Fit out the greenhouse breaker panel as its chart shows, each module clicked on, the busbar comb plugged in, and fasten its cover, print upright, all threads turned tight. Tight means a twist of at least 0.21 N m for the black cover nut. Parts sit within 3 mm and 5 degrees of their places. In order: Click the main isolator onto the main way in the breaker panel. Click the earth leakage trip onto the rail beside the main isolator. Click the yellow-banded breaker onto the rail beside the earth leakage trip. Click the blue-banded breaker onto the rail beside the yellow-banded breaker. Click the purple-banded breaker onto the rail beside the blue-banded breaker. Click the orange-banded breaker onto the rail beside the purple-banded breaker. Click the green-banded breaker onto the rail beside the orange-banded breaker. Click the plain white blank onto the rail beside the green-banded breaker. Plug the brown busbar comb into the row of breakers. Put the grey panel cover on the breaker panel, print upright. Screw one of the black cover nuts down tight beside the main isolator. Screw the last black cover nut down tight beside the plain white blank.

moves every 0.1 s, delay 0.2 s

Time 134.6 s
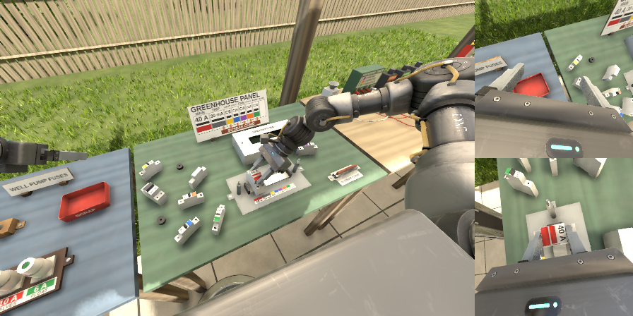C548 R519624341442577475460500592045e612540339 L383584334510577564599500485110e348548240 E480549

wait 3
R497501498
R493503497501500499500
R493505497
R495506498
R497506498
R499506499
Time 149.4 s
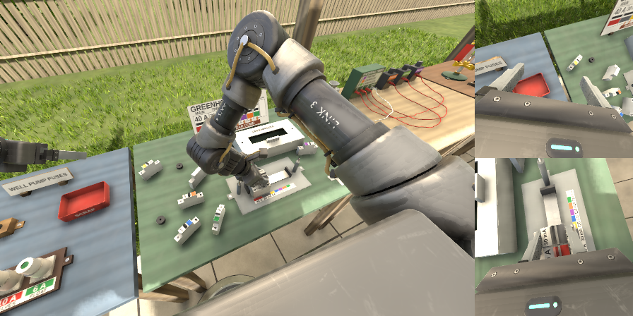C548 R528628345560576526540501408045e515523337 L383583334510577563599500485110e348548240 E480549

hold
R501500500
hold
hold
R500500500
R499498500e497496497
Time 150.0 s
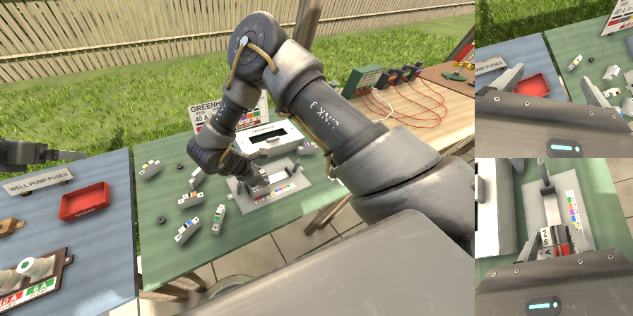C548 R528628345560576526539501408057e515523338 L383583334510577564599500485110e348548241 E480549

R496487498500499500500
R490477497500498500500
R479475499500492500500
R468480502500485499510
R456486505500477499500
R446490508500471500500
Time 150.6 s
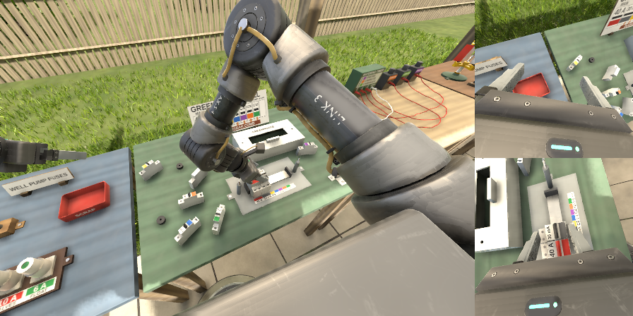C548 R522619345558576531546501411057e511515332 L383583334510577564599500485110e348548241 E480549

R441492509500468500500e474491473
R441495508499467500500e481497481
R441497508499467500500e489501490
R441498509500467501500e495506498
R441499509500467501500e498508502
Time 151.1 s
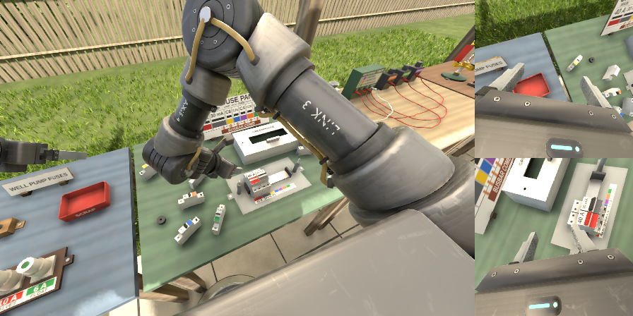C548 R493615349534576556586500448067e500512321 L383584335510577564599500485110e349548241 E480549

R440500508500467500500e502511508
R440501507500467500500e505512511
R441502507500467501500e511517518
R441502506500467501500e517524525
R442503506500467501500e519527526
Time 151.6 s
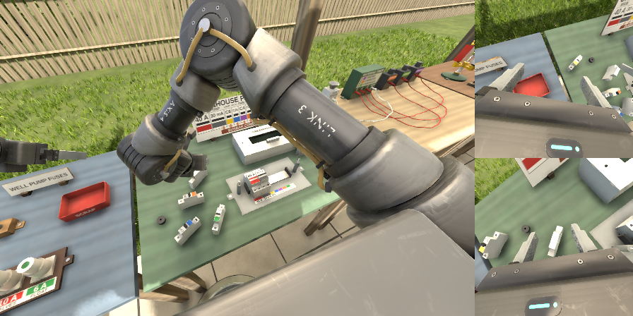C548 R461615353497576565600499506067e501518325 L383584335510577564599500485110e349548241 E480549

R445504507500468500500e515521519
R447504506500469500500e512520515
R452504504500473501500e511521513
R461505503500478501500
R470507503499482501500
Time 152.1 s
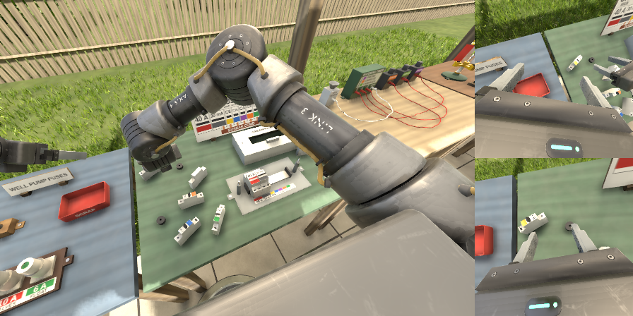C548 R431616356463577553581498559067e507530334 L383584334510577564599500485110e348548240 E480549

R478507503499487501500
R489505502500493501500
hold
R500500500
hold
